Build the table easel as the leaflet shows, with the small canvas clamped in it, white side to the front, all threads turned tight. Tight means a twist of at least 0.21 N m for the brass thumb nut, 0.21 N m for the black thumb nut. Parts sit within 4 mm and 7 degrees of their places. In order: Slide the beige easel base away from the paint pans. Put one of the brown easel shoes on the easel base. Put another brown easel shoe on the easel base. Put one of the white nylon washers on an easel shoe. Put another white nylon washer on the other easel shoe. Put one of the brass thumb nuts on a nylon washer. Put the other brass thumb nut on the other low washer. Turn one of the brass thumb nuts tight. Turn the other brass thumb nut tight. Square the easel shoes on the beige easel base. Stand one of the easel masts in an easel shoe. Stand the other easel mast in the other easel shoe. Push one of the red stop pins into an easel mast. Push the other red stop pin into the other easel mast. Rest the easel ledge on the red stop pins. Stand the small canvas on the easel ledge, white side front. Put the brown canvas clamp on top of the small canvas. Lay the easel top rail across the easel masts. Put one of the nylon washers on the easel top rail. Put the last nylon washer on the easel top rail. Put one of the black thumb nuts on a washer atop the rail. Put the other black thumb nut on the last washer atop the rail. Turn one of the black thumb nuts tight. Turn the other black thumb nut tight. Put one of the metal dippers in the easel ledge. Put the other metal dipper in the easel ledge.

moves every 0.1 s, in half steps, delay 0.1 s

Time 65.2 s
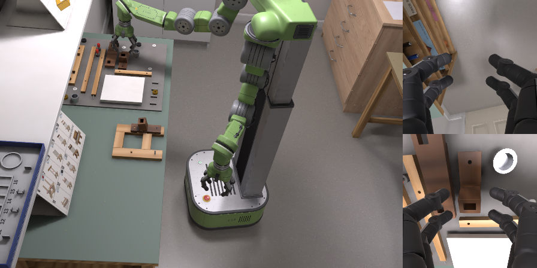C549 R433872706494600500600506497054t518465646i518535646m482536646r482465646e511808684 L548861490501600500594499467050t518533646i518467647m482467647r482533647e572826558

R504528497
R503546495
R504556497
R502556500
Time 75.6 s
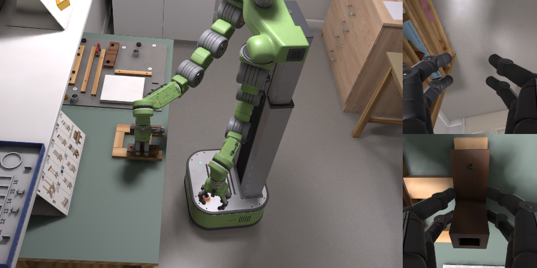C549 R471882550500600503501503400037t518475646i518528646m482528646r482474646e518823610 L548887490501600500594499467050t518533646i518467647m482467647r482533647e572851558

R502506502500500500500
hold
hold
hold
hold
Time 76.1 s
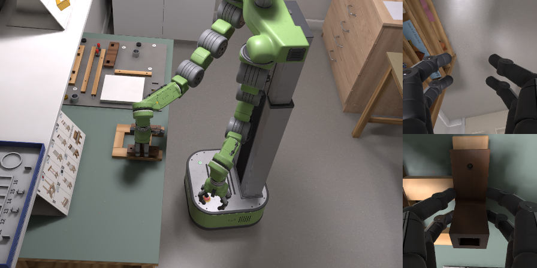C549 R471883550500600504501504400037t518474646i518528646m482528646r482474646e518822610 L548887490501600500594499467050t518533646i518467647m482467647r482533647e572851558

hold
R503496504
hold
R503498504
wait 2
R500510502
R500524502
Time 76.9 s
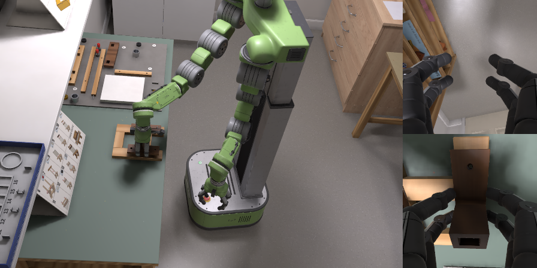C549 R471883550500600504501504400037t518474646i518528646m482528646r482474646e518823610 L548887490501600500594499467050t518533646i518467647m482467647r482533647e572851558

R503526504
R503518504
R501514504
hold
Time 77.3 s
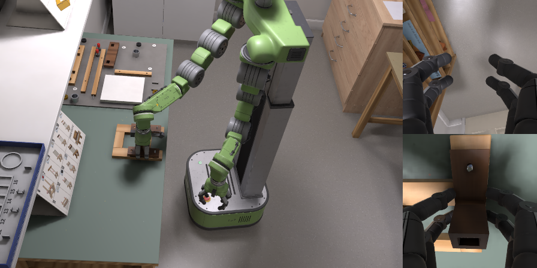C549 R471888550499600504501504400037t518474646i518528646m482527645r482474646e518823610 L548887490501600500594499467050t518533646i518467647m482467647r482533647e572851558

hold
R501502504
Rt500518494i500473490m500473490r500526491
Rt500506498i500490498m500490498r500509498
Rt500499500i500501500m500501500r500499500
Rt500499500i500501500m500501500r500499500
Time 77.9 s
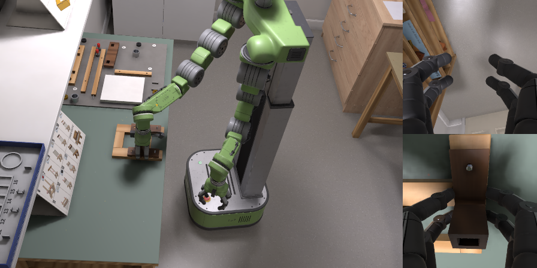C549 R471888550500600504501504400039t519473646i518528646m482528646r482473646e517822610 L548887490501600500594499467050t518533646i518467647m482467647r482533647e572851558

Rt500499500i500502500m500502500r500499500
Rt500498500i500502500m500501500r500498500
Rt500494500i500505500m500505500r500494500
Rt500492500i500506500m500506500
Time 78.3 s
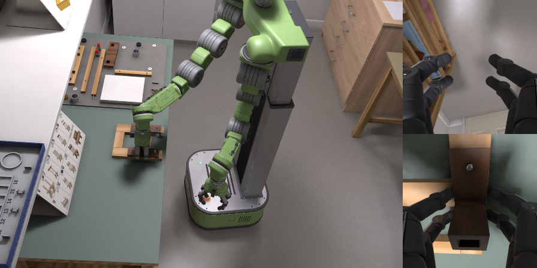C549 R471889550500600504501504400044t519471646i518531646m482530646r482470647e517822610 L548887490501600500594499467050t518533646i518467647m482467647r482533647e572851558

Rt500492500i500504500
Rt500497500m500502500
R502494502
R502476502t500502501i500500501m500500501
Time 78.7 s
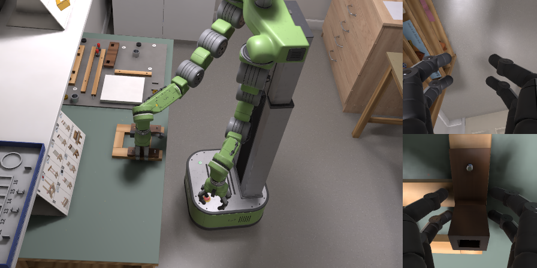C549 R471889550500600504501504400056t519464646i518535646m482535646r482466646e517823610 L548887490501600500594499467050t518533646i518467647m482467647r482533647e572851558

R502454502
R503442504t500501500
R503440504
R503440504
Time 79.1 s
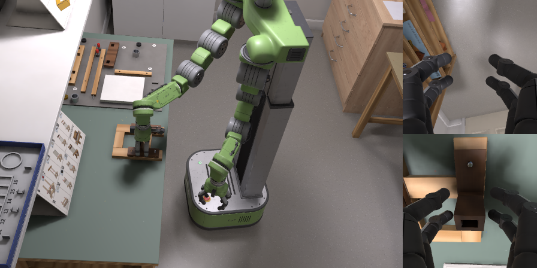C549 R471879550499600504501504400054t519465647i518535647m482535647r482466646e518822610 L548887490501600500594499467050t518533646i518467647m482467647r482533647e572851558

R502446502
R502466502
hold
hold
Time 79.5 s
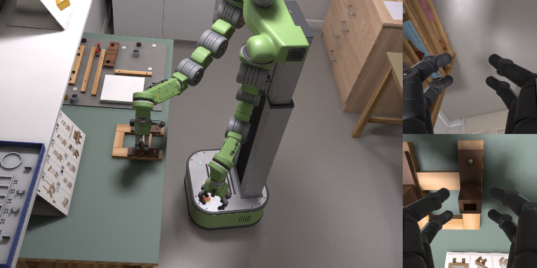C549 R471871550499600504501504400054t519465646i518535647m482535647r482466646e517820609 L548887490501600500594499467050t518533646i518467647m482467647r482533647e572851558

hold
Rt500498501i500502501m500502501r500497501
Rt500488503i500511502m500511502r500488502
Rt500478503i500525502m500525502r500474502
Rt500468500i500532500m500533500r500467500
Rt500474498i500528498m500528498r500473498
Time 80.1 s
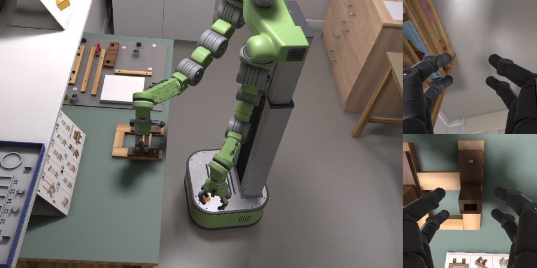C549 R471871550500600504501504400075t519454649i518545649m482545649r482455649e517820609 L548887490501600500594499467050t518533646i518467647m482467647r482533647e572851558

Ri500517497m500517497r500483497
Rt500492498i500508498
Rt500495499
hold
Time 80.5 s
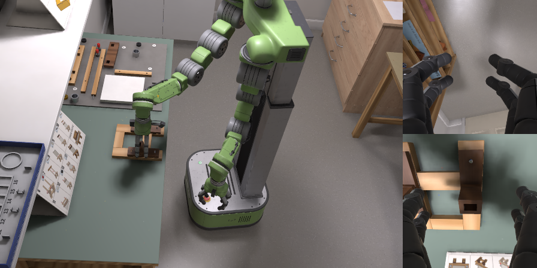C549 R471871550500600504501504400126t519429647i518573647m482573647r482428647e517820609 L548887490501600500594499467050t518533646i518467647m482467647r482533647e572851558

Rt500499500r500499500
R502488516500506500500t500511500i500495500m500495500r500506500
R502474538500516500500t500513500i500489500m500489500r500512500
R500468563498526500500t500511500i500489500m500488500r500512500
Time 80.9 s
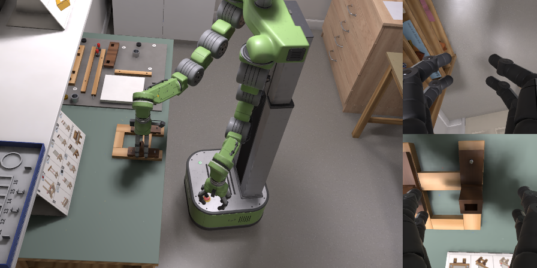C549 R471870551500600504500504400126t519427647i518573647m482572647r482427647e517820610 L548887490501600500594499467050t518533646i518467647m482467647r482533647e572851558

R499476581500530502500t500508500i500490500m500489500r500511500
R498484593500530502500t500506500i500490500m500489500r500512500
R500490603502532500500t500505500i500489500m500489500r500512500
R499494611502534500500t500505500i500490500m500489500r500512500
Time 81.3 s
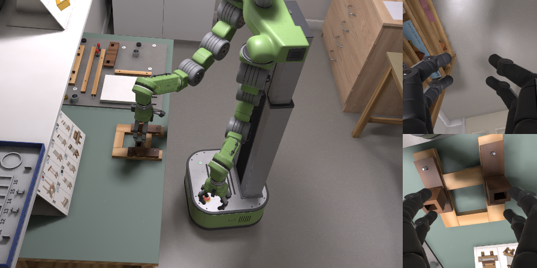C549 R471865566499600503480503402102t519441647i518559647m482558647r482443647e519828619 L548887490501600500594499467050t518533646i518467647m482467647r482533647e572851558

R501496621502536500500t500506500i500490500m500489499r500512497
R500500630502536500500t500507499i500489497m500489494r500512492
R499504636502538500500t500508500i500489494m500488490r500512487
R497506636502538500500t500508499i500488488m500487485r500512487
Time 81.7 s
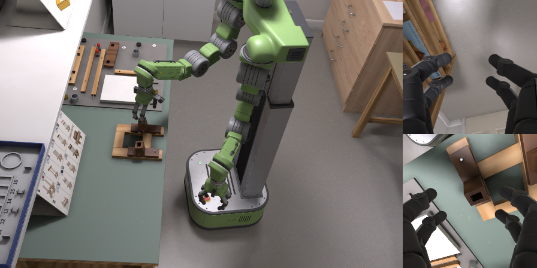C549 R470864590499600503456503410082t519448647i518547647m482544646r482458644e525829637 L548887490501600500594499467050t518533646i518467647m482467647r482533647e572851558

R497508636502536502500t500509495i500488486m500489489r500511491
R499510636502536502500t500509492i500490489m500490493r500511496
R499512636504536499500t500509488i500490494m500491497
R499514636502536500500t500512488i500492498m500494499r500505499
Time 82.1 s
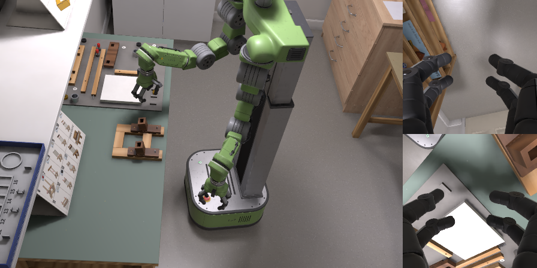C549 R470866618499600503434502425055t519459642i518531632m482529631r482472631e533831652 L548887490501600500594499467050t518533646i518467647m482467647r482533647e572851558

R499516636502538502500t500510492i500495500m500496500
R499518636502538502500t500508496i500497500
R499520636502536500500t500506499
R499522634502536500500t500502501
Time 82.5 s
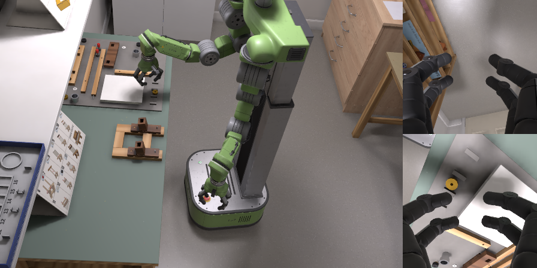C549 R469869646499600504417501445036t519472631i518524631m482523631r482477630e539834663 L548887490501600500594499467050t518533646i518467647m482467647r482533647e572851558

R499524634502538502500t500504500
R499526634504538501500
R499530634504540501500
R498538630502542502500
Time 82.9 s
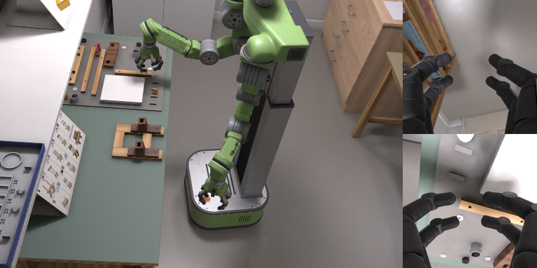C549 R468874673500600504405501468031t519476631i518523631m482523631r482477630e540839669 L548887490501600500594499467050t518533646i518467647m482467647r482533647e572851558

R500542613502538502500
R501544585502532502500
R500538553502522502500
R502520524502512502500
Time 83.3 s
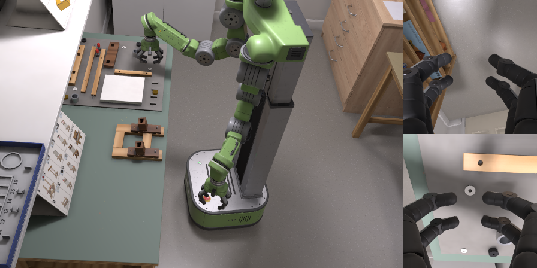C549 R468883696501600504400501495030t519477631i518523631m482523631r482477630e538846675 L548887490501600500594499467050t518533646i518467647m482467647r482533647e572851558

R501504508
Re515460494
Re515458494
Re515458494
